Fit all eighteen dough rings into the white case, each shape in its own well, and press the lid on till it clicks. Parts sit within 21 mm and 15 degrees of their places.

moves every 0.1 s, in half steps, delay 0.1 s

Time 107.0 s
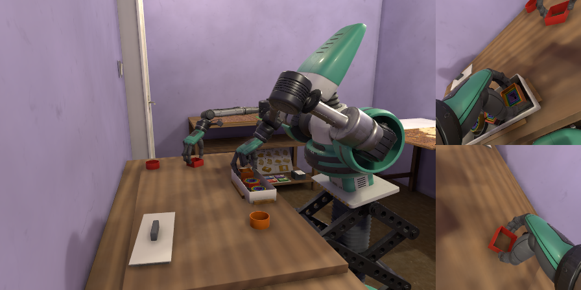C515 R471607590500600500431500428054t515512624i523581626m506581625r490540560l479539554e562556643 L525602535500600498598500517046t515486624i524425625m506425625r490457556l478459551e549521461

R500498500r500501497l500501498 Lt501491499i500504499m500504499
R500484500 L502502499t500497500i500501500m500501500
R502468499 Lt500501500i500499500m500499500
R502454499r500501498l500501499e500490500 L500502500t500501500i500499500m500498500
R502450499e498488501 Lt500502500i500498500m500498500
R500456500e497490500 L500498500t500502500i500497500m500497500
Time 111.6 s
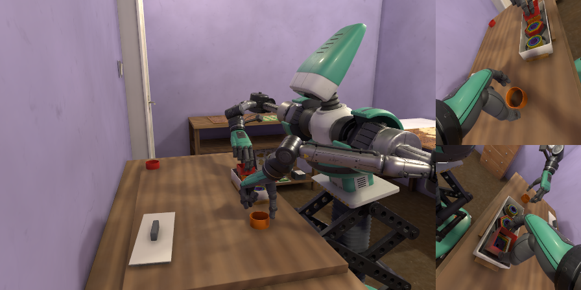C515 R526597535501600499521499402054t515512624i523581626m506581625r490543556l478542551e549547635 L528602449500600500566500425067t515494624i524413625m506413625r490460566l479461559e618557394

R500516500 L500520500t500489500i500510500m500505500
R498512504 L500508500t500497500i500505500m500505500
R496510505 Lt500501500i500501500m500502500
Lt501496499i500502499m500504499r500500499l500500499
Lt501490499i499504499m500504499r500500497l500500497
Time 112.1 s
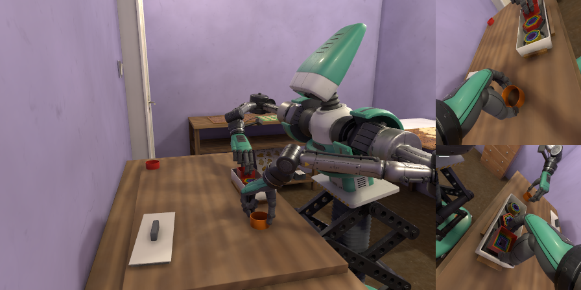C515 R526601535501600500521499402054t515512624i523581626m506581625r490543556l478542551e549548635 L528605449499600500566501425052t514489625i524421626m506422625r490460566l479461559e618558394

Lt501489499m500504499
Lt501488499i499506500m500506499r500500497l501500497
L500500500r500500497
Lm500507499l501499498
Lm500506499r500500497l500500498
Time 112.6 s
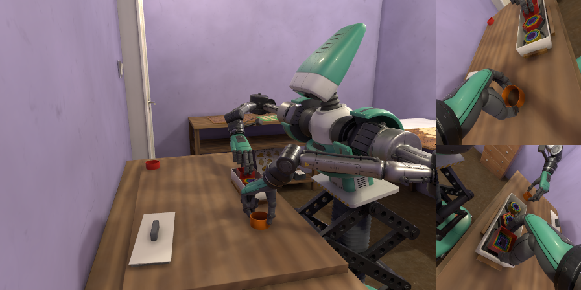C515 R526601535501600500521499402054t515512624i523581626m506581625r490543556l478542551e549548635 L528605449499600500566501425049t515487624i523422625m506423625r490460562l479461556e618558394

hold
R501500502t500508499i500496499m500495499 L500498500r500499497l500500498
Rt500502500i500499500m500499500 L500484500
R500502500t500499500i500501500m500501500 L500468500
Rt500499500i500502500m500501500 L501456502t500488499r500499499l500499499
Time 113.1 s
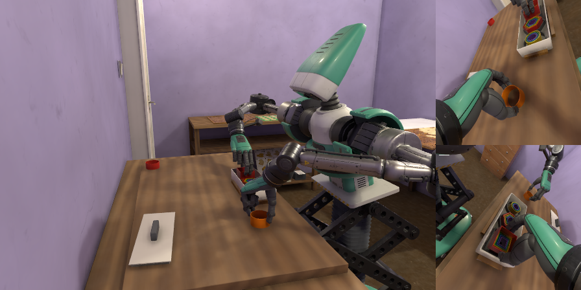C515 R526601535501600500521499402056t515512624i524582626m506582625r490543556l478542551e550548635 L527602449499600500566501425049t515487624i523422625m506423625r490459558l479460552e618557394

Rt500498500i500502500m500502500 L501450502
R501496502t500497500i500502500m500502500 L500458500
R501492502m500502500 L500470500r499499499l500499499
R500482500t500496500 L500484500
R500476500
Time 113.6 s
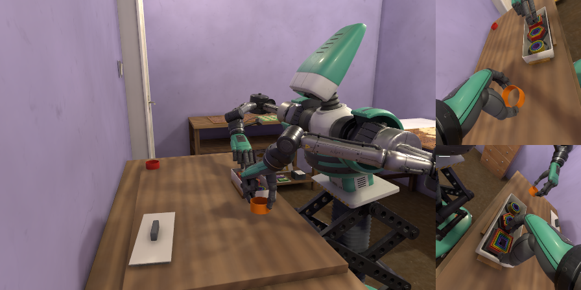C515 R526599535501600500521499402061t515509624i524585626m506585625r490543556l478542551e550548635 L528593449499600500566501425049t515487624i523422625m506423625r490458556l478459551e618556394

R502476499t500499500r500498502l500499502
R500480500r500499504
Rt500501500r500498507l501498505
Rl501497504
Rr500500504l501499505
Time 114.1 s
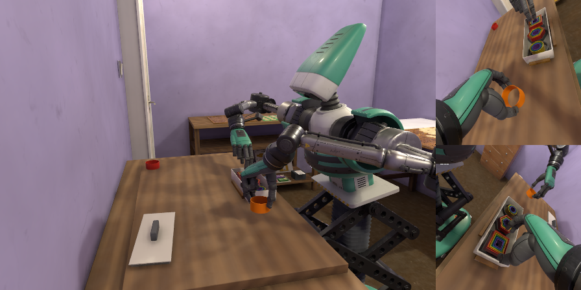C515 R526595535501600500521499402062t515508624i524585626m506585625r490541562l478539556e550547635 L528593449499600500566501425049t515487624i523422625m506423625r490458556l478458551e618556394

Rr500500502l501500504
R495498504500502500500t500497500i500504500m500503500r500500502l501500502 L501500504500502500500
R471498515500512500500t500491500i500509500m500509500l500500501 L499500516500510500500
R442500530500522500500t500486500i500514500m500514500r500500502 L501498530499516498500
R419502540500528500500t501484499i500512500m500516500 L501498540499522498500
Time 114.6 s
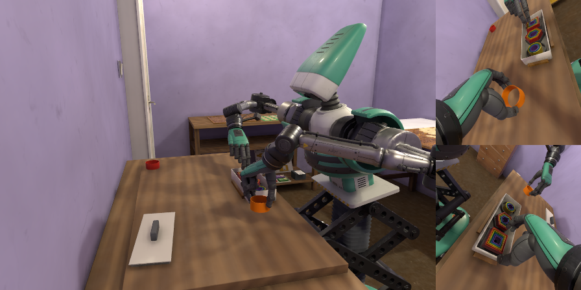C515 R520595538501600499513499401080t514500624i524594626m506594626r490541565l479539559e551548636 L528593452499600500561500421049t515487624i523422625m506423625r490458556l478458551e615554394

R407500547500534500500e511502504 L502500544500526500500
R404498546500536500500i500505499e507498502 L500500546500528500500
R404498546501536502500t500499500e500496500 L501500547500528500500e462474507
R404500546501534502500 L501500547500528500500e459474506
R403498545501534502500 L501498547500528500500e458476508
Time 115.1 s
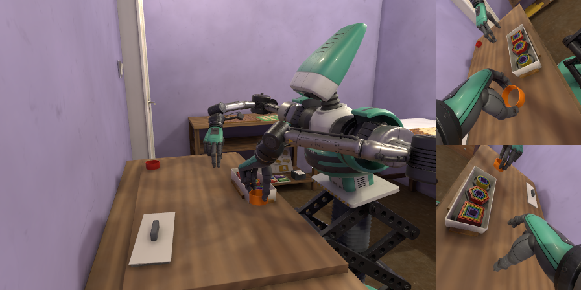C515 R494596551501600499481500402096t515489623i524604625m506605626r490541566l478539559e552548637 L528593464499600499539500408049t515487624i523422625m506423625r490458556l478458551e605548395

R404498546501536502500 L501500547502528499500e456480509
R404498546500536503500 L501500547502528499500e455482510
R406498545500534503500 L503500546500526500500e455478514
R404498546501534502500 L502500549500526500500e454480516
R404500546500536500500 L501500547500528500500
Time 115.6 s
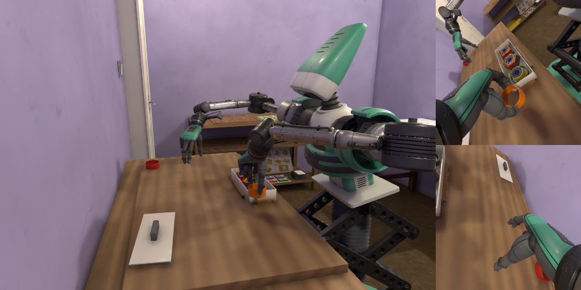C515 R468596564501600500451500413096t515489624i524604625m506605626r490541566l478539559e547546633 L529593477500600499514499401049t515487624i523422625m506423625r490458556l478458551e592542398

R403498545501536502500 L501498547502528499500
R405498544501536502500 L503500546502528499500
R405498544500536503500 L503500546500528500500
R405500544500534503500e461490457 L501500547500528500500
R405500544501534502500 L501500547502526499500e452488530
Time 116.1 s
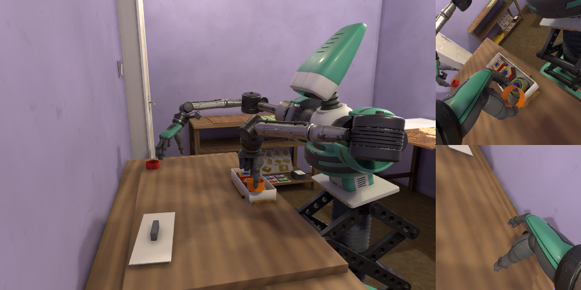C515 R442596576501600499425500434096t515489624i524604625m506605626r490541566l478539559e537545623 L529593490500600499488499401049t515487624i523422625m506423625r490458556l478458551e578540405

R411500542501534502500 L502500544502524499500
R420504537501530502500 L501498537500522500500
R436506529501524502500 L502498532500520500500
R456506519501516502500 L502500522500514500500
R476504508500508503500 L501500512
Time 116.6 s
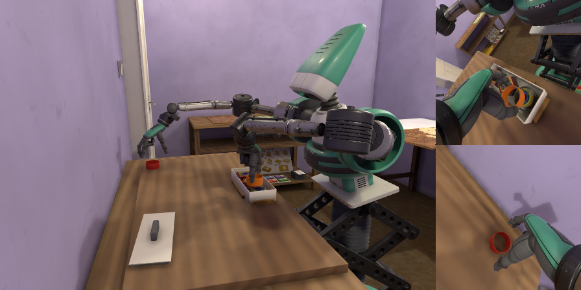C515 R423597586501600500411501454096t515489624i524604625m506605626r490541566l478539559e526547609 L530594499501600499469499405049t515487624i523422625m506423625r490458556l478458551e568538412

hold
hold
hold
R502514496t500503501i500495501m500497500 L514506489503500500500
R502528496502500499500t500509501i500489501m500492500 L524510479506500501500
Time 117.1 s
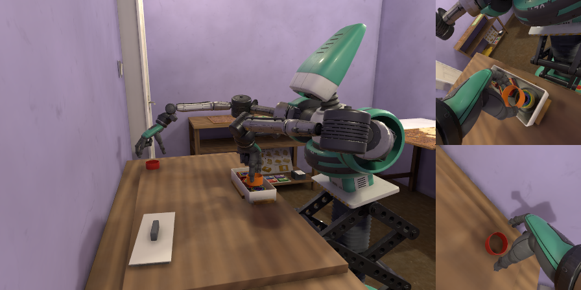C515 R422598586500600500411500455096t515490624i524603625m506604625r490541566l478539559e526548608 L531594499501600500468500405049t515487624i523422625m506423625r490458556l478458551e569539411

R502534496t500512501i500487500m500489500 L519514482
R502534496t500511500i500490500m500488500 L507514492
R502530499t500509500i500490500m500488500 L500516500e498498501
R500522503t500510500i500489500m500488500 L500516503
R500510500t500503500i500501500m500498500 L501516502
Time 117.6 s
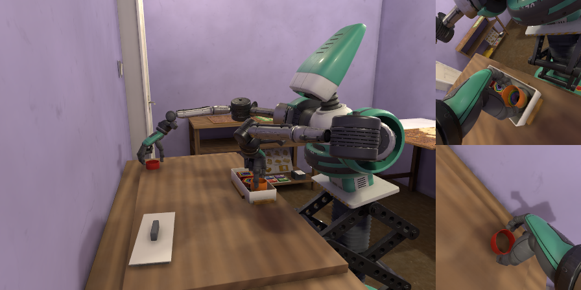C515 R422607585500600500411501455062t515507625i524583626m506585626r490541566l478539559e525551608 L533598497501600501468502405049t515487624i523422625m506423625r490458556l478458551e572541408

Rt500505500i500500499m500498500r500500499 L502518499
Rt500508499i500498499m500498499r500500497l501500497 L500522497
Rt500511499i500494500m500495499 L502524499
Rm500495499r500500497 L500518500
Rt500511499i499492500m500492499r500500497l501500498 L500510500
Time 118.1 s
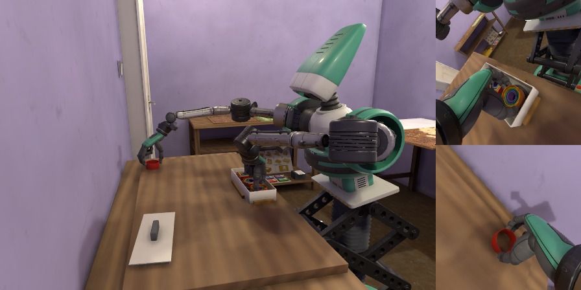C515 R422607585500600500411501455057t515511624i524583625m506584625r490541563l479539557e525551608 L533604497501600502468502405049t515487624i523422625m506423625r490458556l478458551e571543408

Rl501500498
Rt501511499r500500497l500500498
Rt501512499m500494499l500500498 L500500500
Ri499494499r500501497l500500498
R501498502 Lt500491499i500504500m500505499
R501484502r500501498l500501498 L501500502t500497500i500501500m500502500
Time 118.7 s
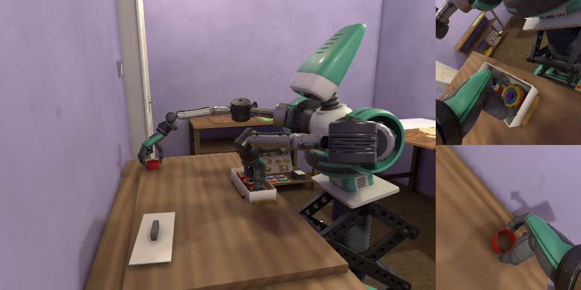C515 R422607585500600500411501455057t515511624i524582625m506583625r490541559l479539553e525551608 L533604497501600502468502405049t515487624i523422625m506423625r490458556l478458551e571543408

R500468500 Lt500501500i500499500m500499500
R500456500 L502502499t500501500i500499500m500499500
R502450499r500501499l500501499e505476496 L502500499t500502500i500498500m500498500
R502456499e505478496 L502496499t500502500i500497500m500498500
R502466499e502484496 L500488500t500503500m500497500
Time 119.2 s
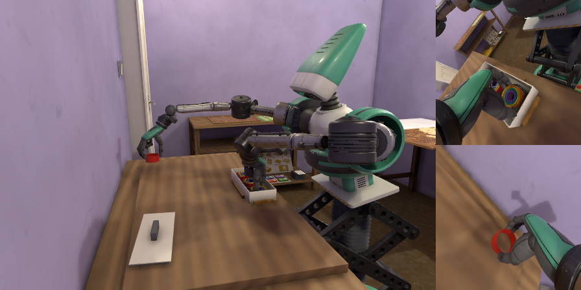C515 R422597585500600500411500455057t515511624i524582625m506583625r490542557l478541551e526548608 L533604497501600501468502405054t514489624i524420626m506421625r490458556l478458551e571543408

R500484500 L500472500t500501500i500498500m500496500r500501502l500501501
L500458500r500502503
L500456500t501499500m500499500r500501506l501502505
L500462500l500500504e503484500
L500478500r500500502l500501503e502486503
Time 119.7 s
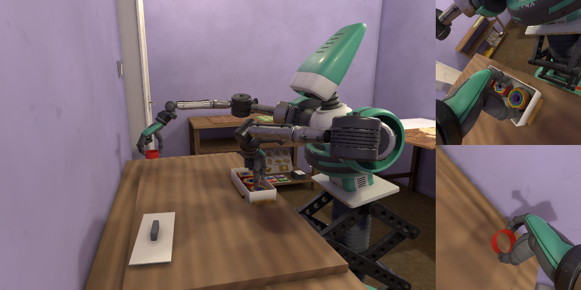C515 R422595585500600501411501455057t515511624i524582625m506583625r490542556l478541551e526546607 L533595497501600502469502405058t515490624i524417626m506417625r490459562l478460555e572540408

L500492500r500500502l500500502
Lr500500502
Ll501500502
R503498498 L499500498t500497500i500502500m500503500r500500503l501501503
R521496484501506502500 L486500488500490500500t500495500i500505500m500505500
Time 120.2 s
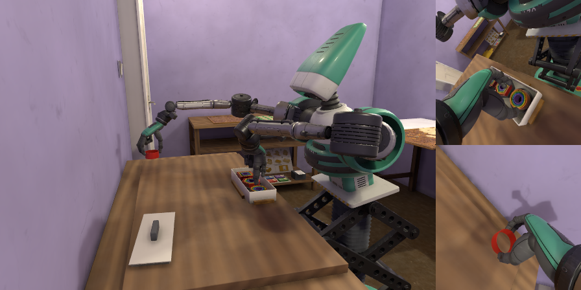C515 R422595585500600501411501455057t515511624i524582625m506583625r490542556l478541551e526546607 L533594497501600501468502405057t515490624i524417626m506417625r490459564l478461558e572539408

R542494470501512502500 L472500476500478500500t500495500m500505500
R562494457500516500500 L461500467500468500500t500495500i500504500m500504500
R572496449499518498500 L455500459498464501500r500500499
R574498445499520498500 L451500457497462500500t500493499i500504499m500504499r500500497l500499498
R574500445499520498500e529486531 L450500458499462498500t500499500i500501500m500501500r500501500l500499500e518496494
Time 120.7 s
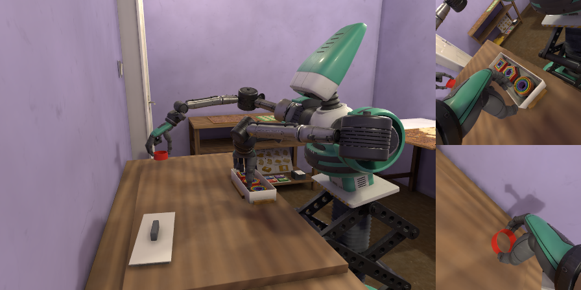C515 R438594574500600501405500469057t515511624i524582625m506583625r490542556l478541551e536538620 L522594488501600501497501400042t515482624i524424625m506424625r490459565l479461559e577541405

R575502444499520498500e524502527 L448500459500462500500t500501500m500499500e515492493
R574500445500520500500 L450500458498462501500e512494496
R574498445500520500500 L450500458498462501500e512494496
R575498444499520498500 L451500457498462501500
R577502445499520498500 L452502458500462500500
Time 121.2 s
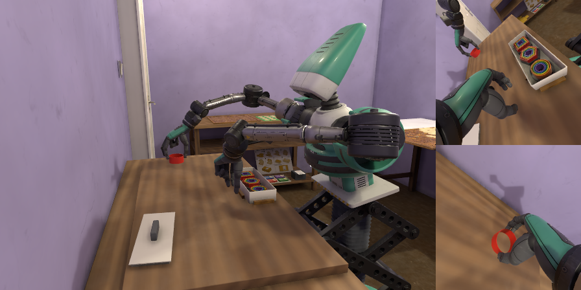C515 R458594559499600501401499488057t515511624i524582625m506583625r490542556l478541551e541536624 L508595477501600501532500405044t515482624i524424626m506423625r490460566l478460560e580539404

R572498446499520498500 L448498459498462501500
R574500445499520498500 L450500458498464501500
R574500445500520497500 L450500458498464501500
R574500445500518497500 L450500458500462500500e495488506
R574500445499518498500 L451500460500462500500e495480509
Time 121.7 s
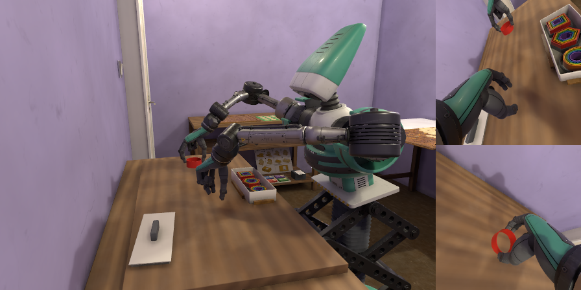C515 R476594546499600501400499505057t515511624i524582625m506583625r490542556l478541551e540533621 L495595466501600501560500420044t515482624i524424626m506423625r490460566l478460560e580539404

R575502447499520498500 L451500460498462501500e492486509
R577500445499520498500 L451500460498462501500e492488509
R575500444500520497500e481464439 L450500458498462501500
R574500445500520497500 L450500458498462501500
R574500445499520498500 L450500458498462501500e480496513
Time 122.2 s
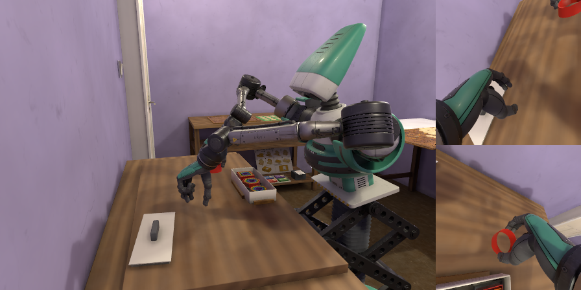C515 R498594530500600501403499525057t515511624i524582625m506583625r490542556l478541551e534523606 L480595454501600501586500449044t515482624i524424626m506423625r490460566l478460560e576534408

R577502445499520498500 L451500457498462501500e479504512
R575500444500520500500 L451500460498462501500e475504514
R574500445500518497500e495472412 L451502460498462501500e475508517
R574498445500518497500e502470412 L450498458498462501500
R575500447499520498500e502482412 L451500460500462500500
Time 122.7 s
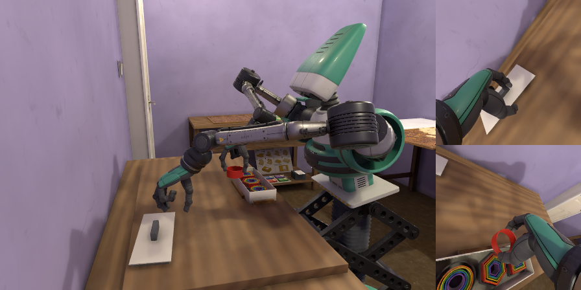C515 R516594517500600501408499540057t515511624i524582625m506583625r490542556l478541551e531517588 L468595444500600501598500479044t515482624i524424626m506423625r490460566l478460560e571535411

R570502450499520498500e505490418 L455500462498464501500
R564504455500516497500 L459502466498468501500e472506522
R551504465499512498500 L465500471498474501500e475516514
R538504473499510498500 L474498480500482500500
R520502487 L487500490500490500500
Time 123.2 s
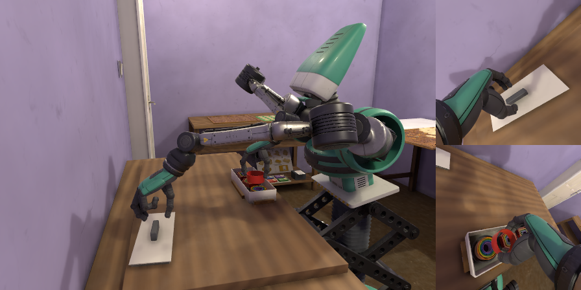C515 R533595504500600501416499555057t515511624i524582625m506583625r490542556l478541551e533514565 L456596434500600501600499509044t515482624i524424626m506423625r490460566l478460560e563537417

R508500497
hold
hold
R496502472503500500500
R493508452
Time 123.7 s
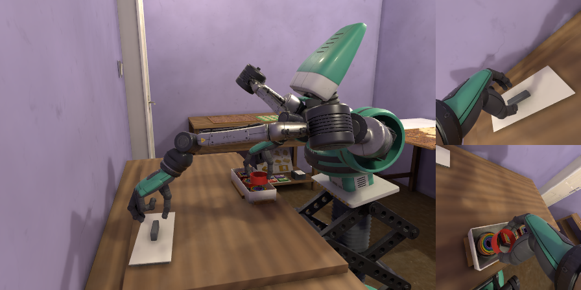C515 R534595502500600502417499555057t515511624i524582625m506583625r490542556l478541551e533515562 L455596434500600501599500511044t515482624i524424626m506423625r490460566l478460560e562537418

R496512462503500500500
R497514487
R500514500
R501516502
R500518500
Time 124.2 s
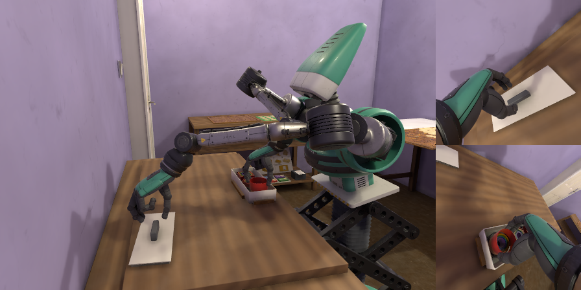C515 R533599497500600503417498555057t515511624i524582625m506583625r490542556l478541551e533517556 L455596434500600501599500510044t515482624i524424626m506423625r490460566l478460560e562537418

R499518498
R500514500
R501510502
R501506502
hold
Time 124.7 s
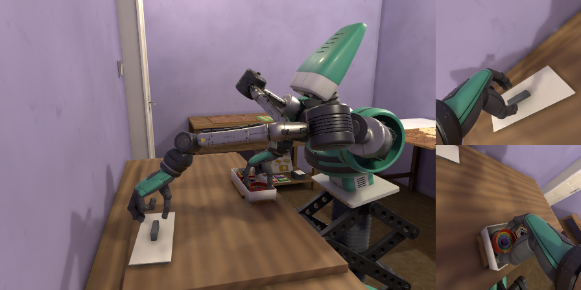C515 R533603497500600503417499555057t515511624i524582625m506583625r490542556l478541551e532519555 L455596434500600501599500510044t515482624i524424626m506423625r490460566l478460560e562537418

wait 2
R500500500t501506500i500497500m500497500
Rt499500500i500499500m500499500
Rt500499500i500501500m500501500
Rt500499500i500502500m500502500
R500496500t500499500i500503500m500503500
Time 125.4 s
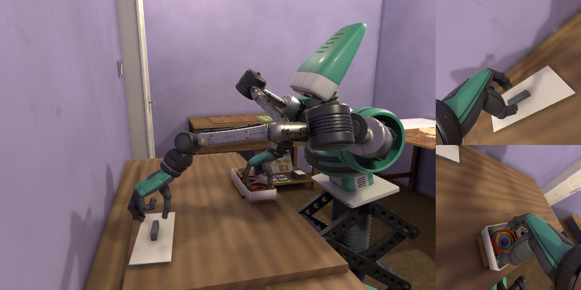C515 R533603497500600503417499555060t515509624i524583625m506584625r490542556l478541551e532519555 L455596434500600501599500510044t515482624i524424626m506423625r490460566l478460560e562537418

R500490500t500498500
R501478502i500502500r500500501l500500501
R501468502r500499502l500499503
R501466502r500498506
R500472500r500499504l501498505
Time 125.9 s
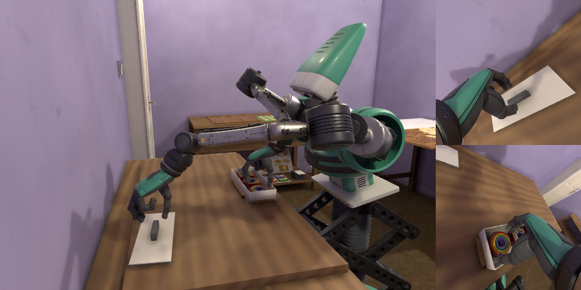C515 R533598497500600503417499555064t515507624i524586625m506586625r490542558l478540553e532518556 L455596434500600501599500510044t515482624i524424626m506423625r490460566l478460560e562537418

R500484500l500500504
Rr500500502l500500503
hold
Rr500500502l501500502
Rr500500502 L501500502t500497500i500503500m500503500
Rr500500502 L501514502497500500500t500492500i500509500m500508500
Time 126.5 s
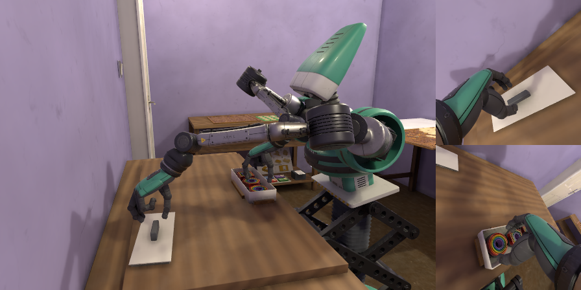C515 R533595497500600503417499555064t515507624i524586625m506586625r490541564l479540558e533516557 L455596434500600501599500510044t515482624i524424626m506424625r490460566l478460560e562537418

Rr500500502l500499501 L502530503497502500500t500488500i500513500m500512500
L501540504t500489500i500513500m500512500
L500542503t500490500i500507500m500511500
L501534502t500497500i500505500m500505500
L501524502m500504500
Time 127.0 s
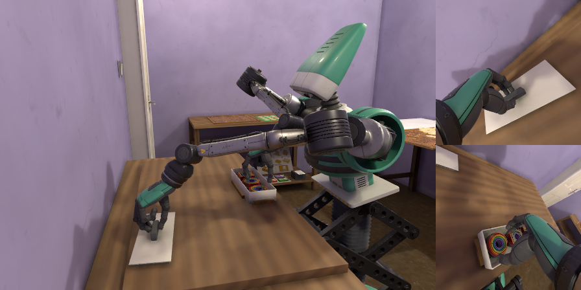C515 R533595497500600503417499555064t515507624i524586625m506586625r490541566l478539560e533516557 L455605435500600500600500509014t515468625i524439626m506440626r490460566l478460560e561540418

L502514499t501486495i499509497m499507497r500499499l501500499
L500506500t503471488i497515494m499513493r500500497l501500497
Lt504465483i497517492m499515491
Lt504468485i497516493m499514492r500500497l500500497
Li497517493m499515493r500500497
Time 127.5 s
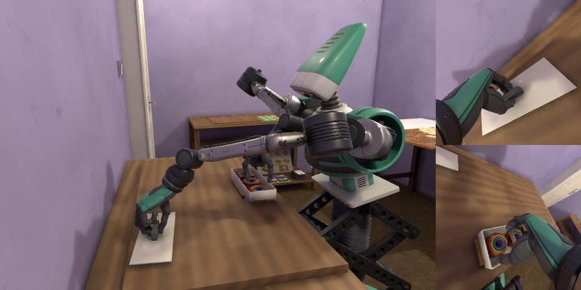C515 R533595497500600503417499555064t515507624i524586625m506586625r490541566l478539560e533516557 L456607435500600500600500510010t515467624i524442625m506442625r490460563l479460557e561541417

Lt504470487i497516494m500514494r500500497l501500498
Lt504472488i497515494m500513494r500500497l501499498
Lt503475490i497514495m500512494r500499497l500499498
Lt502478492i497512496m499510496l500500498
Lt502481493i497511496m499509496r500499498l500500498
